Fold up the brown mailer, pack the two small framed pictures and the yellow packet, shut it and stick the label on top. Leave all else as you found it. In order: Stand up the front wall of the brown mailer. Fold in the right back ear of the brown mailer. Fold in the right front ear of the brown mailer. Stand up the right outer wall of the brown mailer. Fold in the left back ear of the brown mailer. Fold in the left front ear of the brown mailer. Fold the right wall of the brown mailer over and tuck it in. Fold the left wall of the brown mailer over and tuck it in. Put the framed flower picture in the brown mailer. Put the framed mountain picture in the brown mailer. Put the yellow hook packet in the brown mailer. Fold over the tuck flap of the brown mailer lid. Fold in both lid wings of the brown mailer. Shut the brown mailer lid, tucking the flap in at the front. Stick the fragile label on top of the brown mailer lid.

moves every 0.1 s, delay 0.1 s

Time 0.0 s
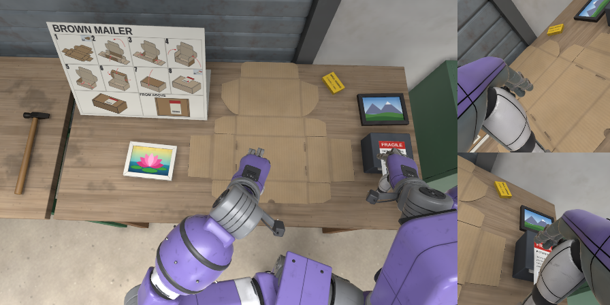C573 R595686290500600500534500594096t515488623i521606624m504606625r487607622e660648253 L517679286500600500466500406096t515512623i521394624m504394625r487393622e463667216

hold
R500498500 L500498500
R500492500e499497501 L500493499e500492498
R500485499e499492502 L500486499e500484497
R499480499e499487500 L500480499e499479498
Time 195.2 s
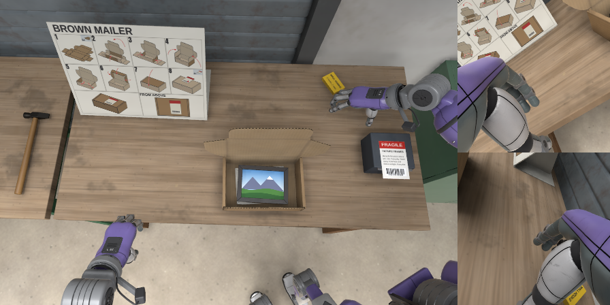C573 R591707344500600499412500547096t515492624i521602625m504603625r487603622e657651277 L445695252499600500498500400042t515482624i521425625m504425625r488424621e446678161

R497514555501524499500
R498514555501524499500
R497514554502524500500
R497513551502523500500
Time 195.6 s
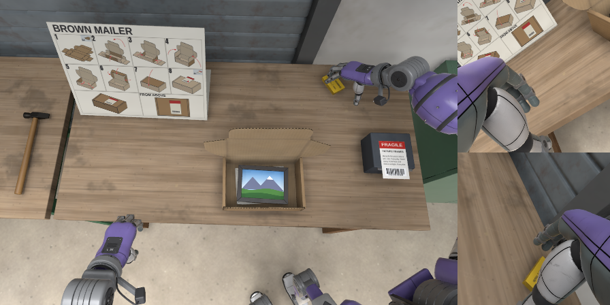C573 R590713368500600499433501575096t515492624i521602625m504603625r487603622e643651288 L445695252499600500498500400042t515482624i521425625m504425625r488424621e446678161

R498508532501514499500
R500503512
R501500502
Re501496499
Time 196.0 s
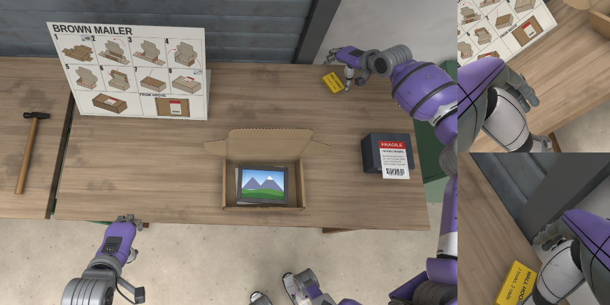C573 R589716382500600499451501587096t515492624i521602625m504603625r487603622e629654295 L444695252500600500498500400042t515482624i521425625m504425625r488424621e446678161

hold
hold
R501511502
R503522503
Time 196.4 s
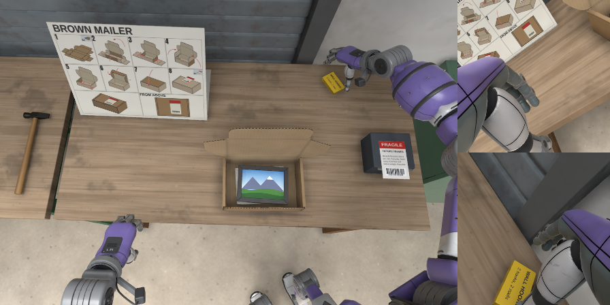C573 R589716382500600500451500587096t515492624i521602625m504603625r487603622e629653295 L445695252500600500498500400042t515482624i521425625m504425625r488424621e446678161

R503527502
R501524501
R500517500
R500511500
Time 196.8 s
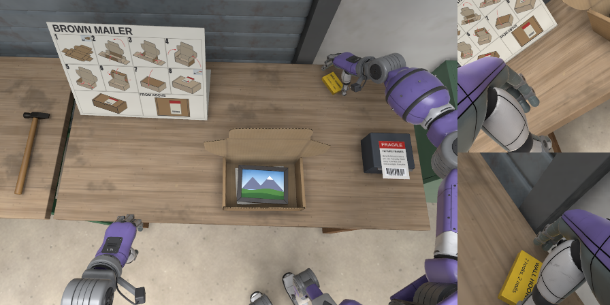C573 R590726383500600500451500587096t515492624i521602625m504603625r487603622e627659295 L445695252500600500498500400042t515482624i521425625m504425625r488424621e446678161

R500505500
hold
R501500500
hold
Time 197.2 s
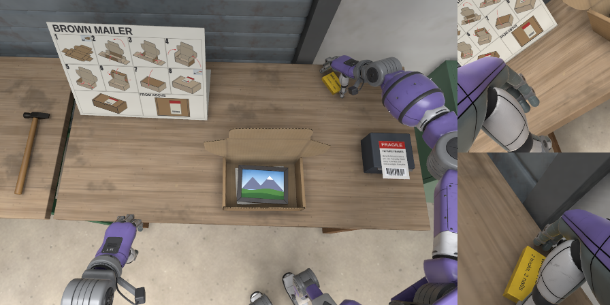C573 R590729383500600500451500587096t515492624i521602625m504603625r487603622e626660296 L445695252500600500498500400042t515482624i521425625m504425625r488424621e446678161

hold
hold
Rt500506500i500494500m500494500r500494500
Rt500512500i500488500m500489500r500489500
Rt500512500i500488500m500488500r500488500
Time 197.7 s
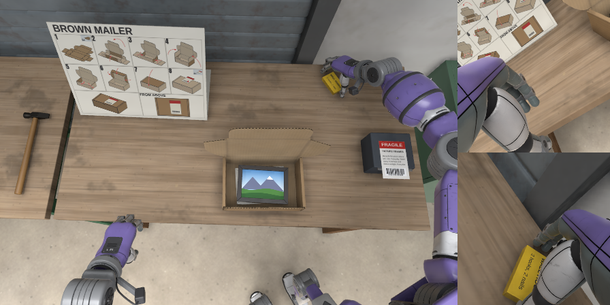C573 R590729383500600500451500587088t515495625i521598626m504599625r487600622e626660296 L445695252500600500498500400042t515482624i521425625m504425625r488424621e446678161

Rt500511500i500489500m500488500r500488500
Rt500502500i500499500m500499500r500493500
Rt500507500i500496500m500498500r500494500
Rt500514500i500494500m500497500
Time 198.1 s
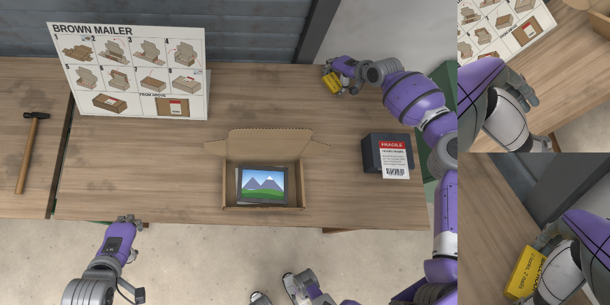C573 R590729383500600500451500587069t515504624i521588626m504589625r487587622e626660296 L445695252500600500498500400042t515482624i521425625m504425625r488424621e446678161

Rt500520499i500490500m500494500
R500497500i500490500
R500491500i500489500r500497500
R500484500
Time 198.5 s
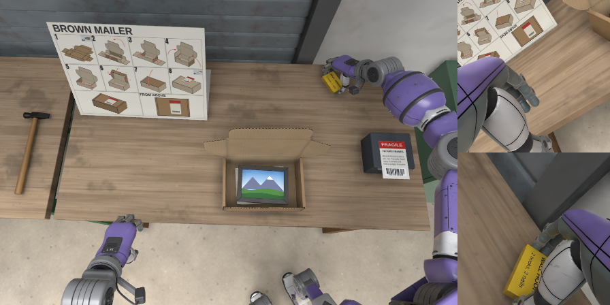C573 R590728383500600500451500587065t515508625i521587626m504588625r487587622e626660295 L445695252500600500498500400042t515482624i521425625m504425625r488424621e446678161

R500478500
R499480500m500495499e504487498
R499490500e501491499
hold
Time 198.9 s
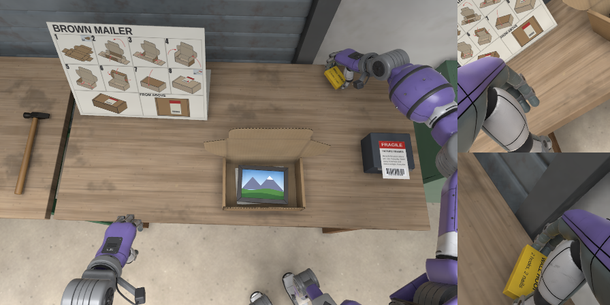C573 R590720383500600500451500587064t515508625i521587626m504587625r487586622e628655295 L445695252500600500498500400042t515482624i521425625m504425625r488424621e446678161

R500500500
hold
hold
Re503509498
Re504514497
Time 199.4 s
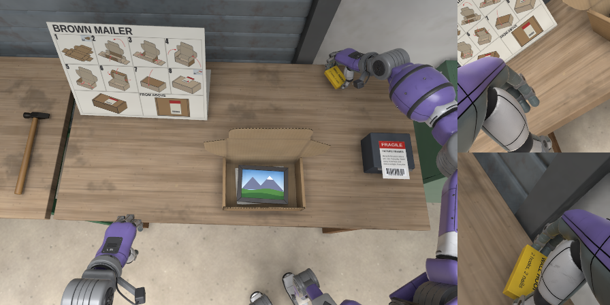C573 R590720383500600500451500587064t515507625i521587626m504587625r487586622e628655295 L445695252500600500498500400042t515482624i521425625m504425625r488424621e446678161

Re503513497
Re501512498
Re501513497
Re500514498
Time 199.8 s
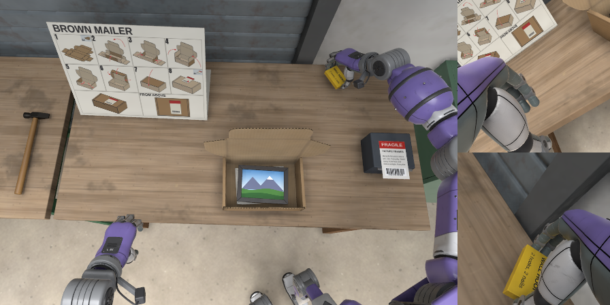C573 R590720383500600500451500587064t515507625i521587626m504587625r487586622e629661294 L445695252500600500498500400042t515482624i521425625m504425625r488424621e446678161

Re499513498
Re498513498
R500500500e497514498
Re497514498
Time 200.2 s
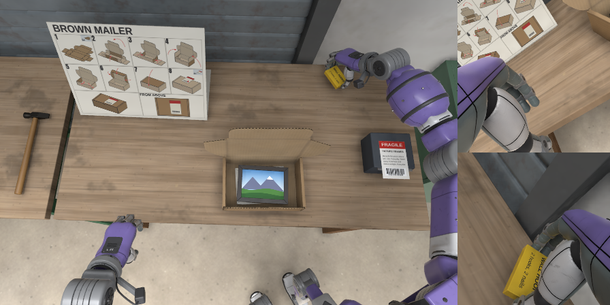C573 R590720383500600500451500587064t515507625i521587626m504587625r487586622e629666294 L445695252500600500498500400042t515482624i521425625m504425625r488424621e446678161

Re496514498
Re495514498
Re494513498
Re492513498
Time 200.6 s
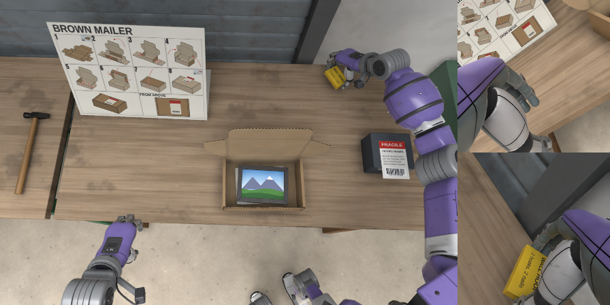C573 R590720383500600500451500587064t515507625i521587626m504587625r487586622e627673293 L445695252500600500498500400042t515482624i521425625m504425625r488424621e446678161

Re491513498
Re490513498
R500501500500500500500e492511498
Re496505499
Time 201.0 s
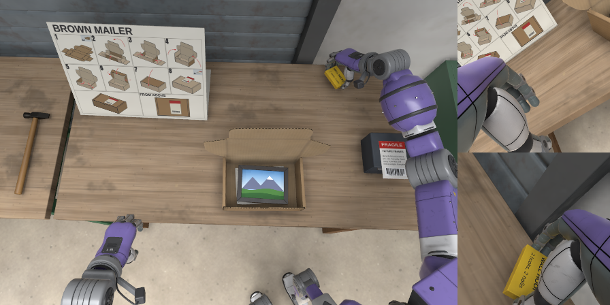C573 R590720383500600500451500587064t515507625i521587626m504587625r487586622e623678292 L445695252500600500498500400042t515482624i521425625m504425625r488424621e446678161

hold
hold
Rt501518499i499490500r501497500
hold
hold
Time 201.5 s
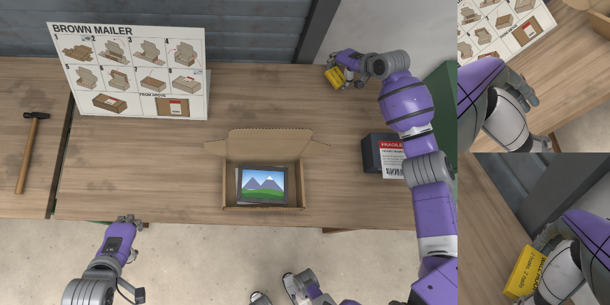C573 R590720383500600500451500587064t515507625i521587626m504587625r487586622e622680292 L445695252500600500498500400042t515482624i521425625m504425625r488424621e446678161

Re494505499
Re490508499
Re491508499
hold
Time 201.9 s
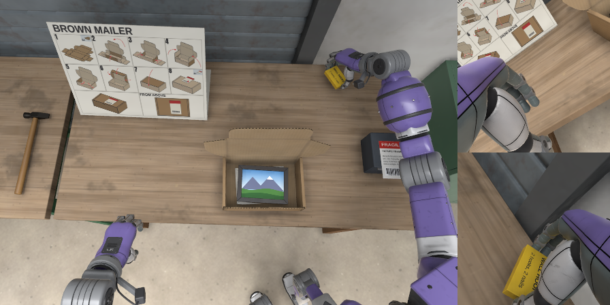C573 R590720383500600500451500587064t516507625i521587626m504587625r487586622e620681292 L445695252500600500498500400042t515482624i521425625m504425625r488424621e446678161

hold
hold
hold
R500482494500499500500
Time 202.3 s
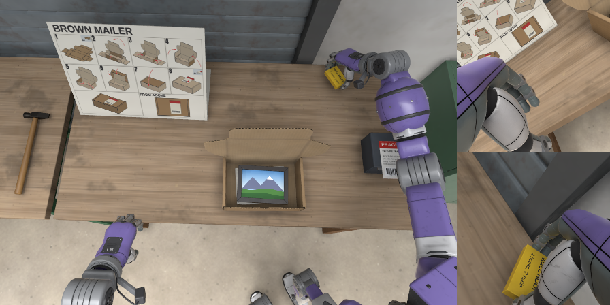C573 R590720383500600500451500587064t516507625i521587626m504587625r487586622e619682292 L445695252500600500498500400042t515482624i521425625m504425625r488424621e446678161

R501466485500497500500
R504469467500493500500
R506483449500489500500
R507489441499487500500
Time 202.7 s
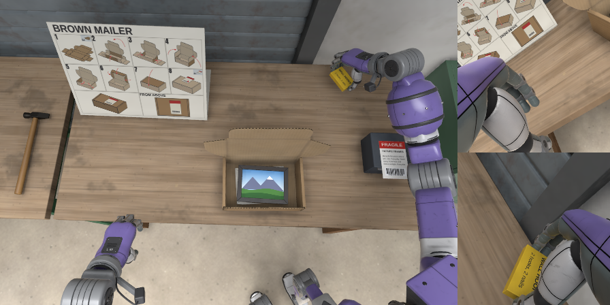C573 R591709373500600501445499583064t516507625i520587626m504587625r487586622e626684289 L445695252500600500498500400042t515482624i521425625m504425625r488424621e446678161

R507490438499486501500e540512470
R506490440499487501500
R507490439499487500500
R507490439498487500500
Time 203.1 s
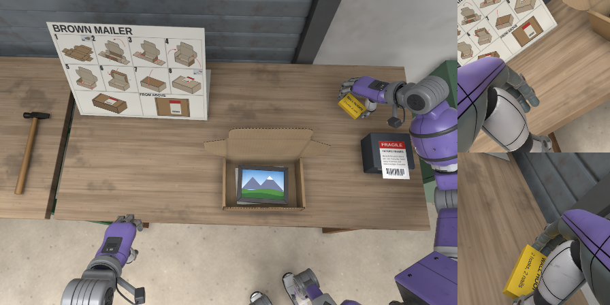C573 R594704346500600502429499571064t516507625i520587626m504587625r487586622e645690276 L445695252500600500498500400042t515482624i521425625m504425625r488424621e446677161

R506490440498487500500e524504472
R506490440498486500500e517509472
R505490438498486500500e512512472
R503490439498486500500e508513475
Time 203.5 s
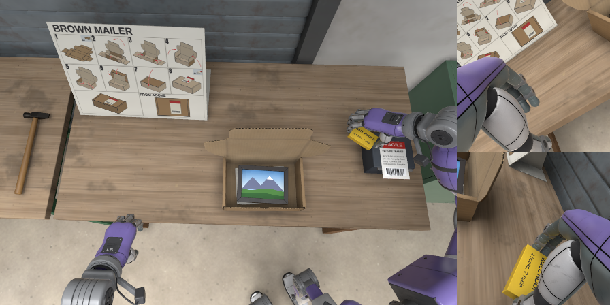C573 R596700320500600501417499555064t516507625i520587626m504587625r487586622e656692262 L445695252500600500498500400042t515482624i521425625m504425625r488424621e446678161

R497491442498486499500
R478493453499486499500
R458496464499487500500t499518499
R447498473498488500500e492486528
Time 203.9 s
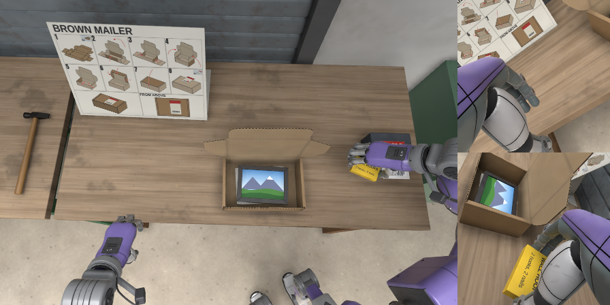C573 R591696297500600501407500537064t516507625i520587626m504587625r487586622e658696255 L445695252500600500498500400042t515482624i521425625m504425625r488424621e446678161

R442500479499488500500e484485537
R441501484499489501500e471492540
R440502486499488501500e455504540
R440505494500487501500e444513534
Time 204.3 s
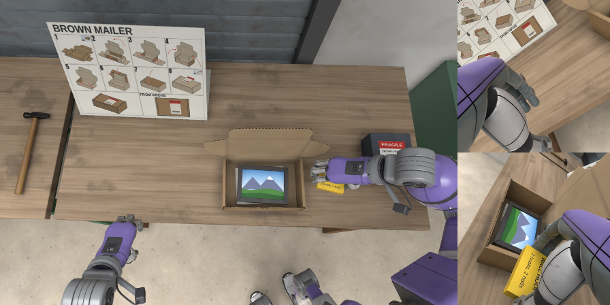C573 R566697288501600500402501521064t515507625i520587626m504587625r487586622e651690270 L445695252499600500498500400042t515482624i521425625m504425625r488424621e446678161

R439507501500486502500
R438509504500484501500
R443509505500485501500
R463506504500491501500
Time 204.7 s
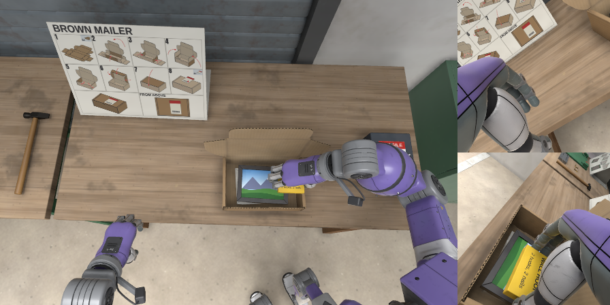C573 R540700289501600500400501499064t515507625i520587626m504587625r487586622e625695283 L445695252499600500498500400042t515482624i521425625m504425625r488424621e446678161

R488502501
hold
R500500500
hold
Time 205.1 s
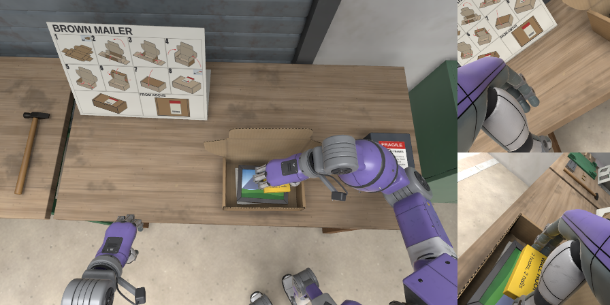C573 R534701289500600500400500494064t515507625i520587626m504587625r487586622e616696285 L445695252500600500498500400042t515482624i521425625m504425625r488424621e446678161

B499503498
B497507493
B495512488
B494516485
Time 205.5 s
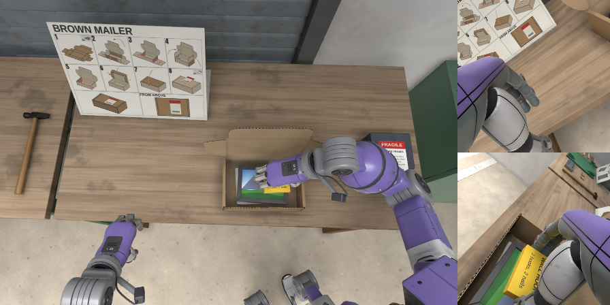C573 R534701288500600500400500496064t515507625i520587626m504587625r487586622e616696283 L444695252500600500497500400042t515482624i521425625m504425625r488424621e444678161

B492520481
B491524477
B489529472
B488531470
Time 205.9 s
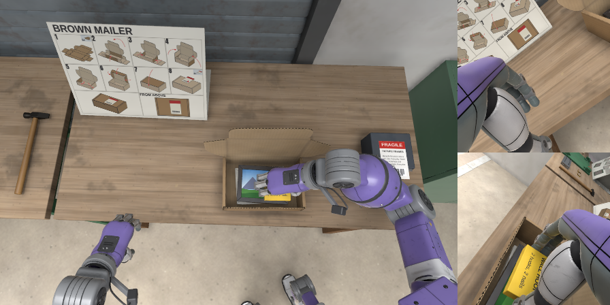C573 R534701283500600500400500502064t515507625i520587626m504587625r487586622e616696273 L442695252499600500491500400042t515482624i521425625m504425625r488424621e437678161

B487534468
Rt501518498m499496500 B487536466
B487536465
B487537465
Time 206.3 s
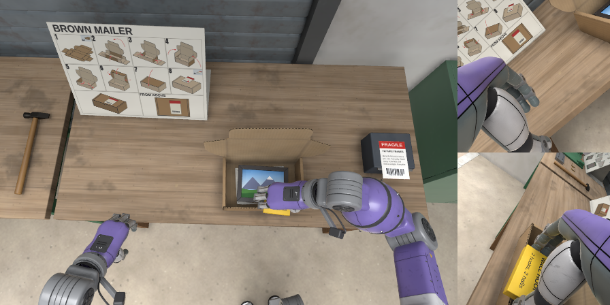C573 R533701273500600500401500512064t515508625i520587626m504588625r487586622e614696256 L439695252499600500481500402042t515482624i521425625m504425625r488424621e425678162

B487537465
B487536465
B487535466
B488533469
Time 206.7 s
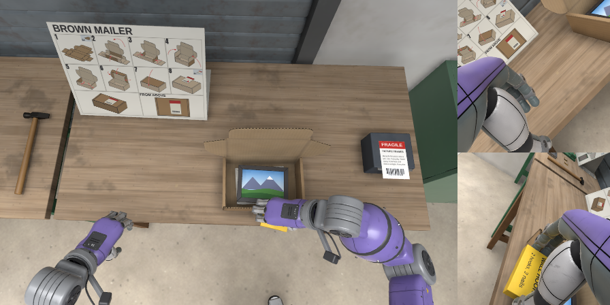C573 R532701264500600500403500523064t516508624i520587626m504588625r487586622e610696238 L436695253500600500470500405042t515482624i521425625m504425625r488424621e412678165

B488531471
B489527473
B491524476
B493520481
